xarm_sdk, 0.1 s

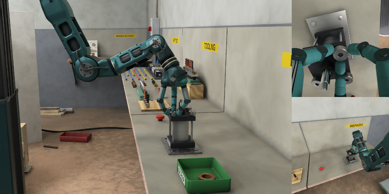R 506 -154 146, 0 0 -100, -69 73 0, 27, tips 0 -21 152, 20 11 151, -18 10 152. Base. Camera 192 -1298 433, 18 96 -20, 98 -18 -1
arm.set_servo_cartesian([505.6, -153.8, 145.9, 179.8, 0.0, -136.7])
arm.set_gripper_position(153)
arm.move_thumb(0.0, -21.4, 151.8)
arm.move_index(19.8, 11.4, 151.0)
arm.move_middle(-17.8, 10.3, 151.6)
base.move(0.0, 0.0, 0.0)

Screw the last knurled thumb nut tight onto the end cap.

arm.set_servo_cartesian([505.7, -153.8, 145.3, 179.8, 0.0, -135.4])
arm.set_gripper_position(164)
arm.move_thumb(0.0, -22.8, 152.2)
arm.move_index(19.8, 11.3, 151.4)
arm.move_middle(-19.8, 11.3, 152.2)
base.move(0.1, 0.0, 0.0)
